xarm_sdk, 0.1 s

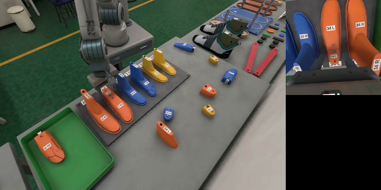R 413 -233 52, 0 -1 -100, 13 -99 1, 62. Base. Camera 830 -324 563, -49 33 -81, 57 82 -1
arm.set_servo_cartesian([412.5, -233.4, 52.5, 179.6, 0.2, 7.3])
arm.set_gripper_position(482)
base.move(0.0, 0.0, 0.0)

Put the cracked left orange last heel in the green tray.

arm.set_servo_cartesian([413.6, -233.8, 28.4, 180.1, 0.0, 7.8])
base.move(0.1, 0.0, 0.0)
